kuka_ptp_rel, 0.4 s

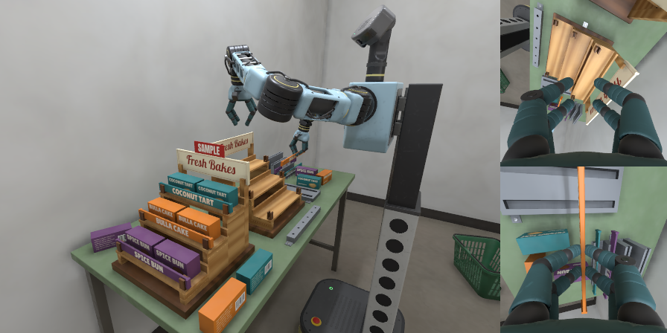R joints 100 65 -118 124 71 -66 63, 434 -244 168, 22 -1 -97, 97 0 22, 0, tips 19 -9 130, 19 7 129, -19 8 129, -19 -9 129. L joints 102 70 -77 106 108 -100 -117, 443 279 408, 9 -22 -97, 93 38 0, 28, tips 19 22 131, 19 -22 131, -19 -22 131, -19 22 131. Torso joints 765. Base. Camera -95 1050 532, 52 -80 -31, -84 -55 0

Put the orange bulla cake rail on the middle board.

R: PTP_REL {A1 -0.59, A2 -19.10, A3 4.47, A4 0.35, A5 -0.09, A6 -4.53, A7 19.32}
R: GRIP(0.0)
L: PTP_REL {A1 0.06, A2 0.01, A3 0.04, A4 0.04, A5 0.05, A6 -0.07, A7 0.06}
L: GRIP(27.1)
